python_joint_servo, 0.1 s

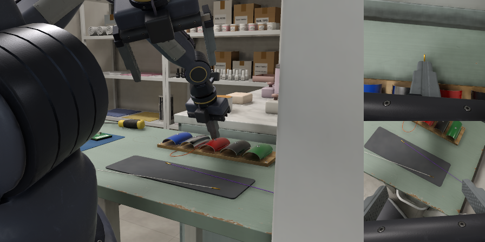R joints 54 -47 67 134 59 46 101, 323 -28 250, 50 38 -77, 77 -60 21, 110. L joints -4 53 -10 79 -47 27 55, 659 261 26, 43 17 -88, 37 -93 0, 0. Torso joints 534. Base. Camera 10 -495 279, 56 80 -21, 82 -58 -1
right.servo_j([0.934, -0.816, 1.171, 2.339, 1.029, 0.801, 1.755])
right.gripper.move(0.110)
left.servo_j([-0.065, 0.927, -0.180, 1.382, -0.819, 0.472, 0.961])
left.gripper.move(0.000)
torso.move(0.534)
base.move(0.000, 0.000, 0.000)

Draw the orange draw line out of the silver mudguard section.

left.servo_j([-0.109, 0.932, -0.249, 1.384, -0.878, 0.403, 1.044])
